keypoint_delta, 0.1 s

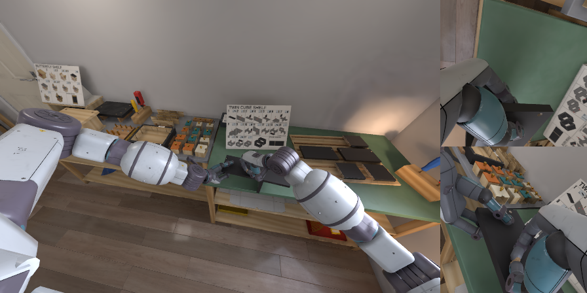R 140 617 439, -3 100 8, -50 -8 86, 0, tips 23 47 133, 28 68 135, 9 55 79. L 54 631 484, 80 1 60, 0 -100 1, 9, tips 21 -39 154, 29 -67 154, 7 -68 153. Base. Camera 753, 0 71 71, 100 0 0

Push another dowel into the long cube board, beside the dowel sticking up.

R500498500501501496497500504t503515492i502486492m500500500 L500501500500508499500491499t502465486i499525488m500511495 B500500500
